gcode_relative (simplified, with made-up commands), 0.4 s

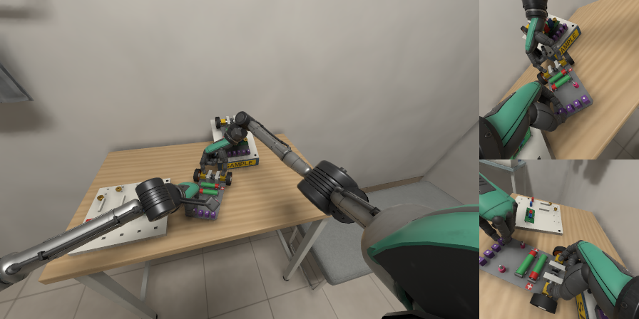R 582 -151 901, -29 17 -94, 51 86 0, 37, tips 16 11 124, 15 83 125, 6 43 75, -10 40 66, -21 39 59. L 451 -47 890, 3 -1 -100, -88 48 -3, 1, tips 15 -36 124, 16 -59 125, 7 -45 62, -10 -42 56, -22 -42 51. Base. Head -24 34. Camera 117 -35 1346, 70 -34 -63, -41 -91 4

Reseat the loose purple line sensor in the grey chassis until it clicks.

T1 G91 G1 X0.0 Y0.0 Z0.0 A0.0 B0.0 C0.0 S35.6
T2 G91 G1 X-0.1 Y0.7 Z-6.8 A-0.1 B0.3 C0.0 S0.0
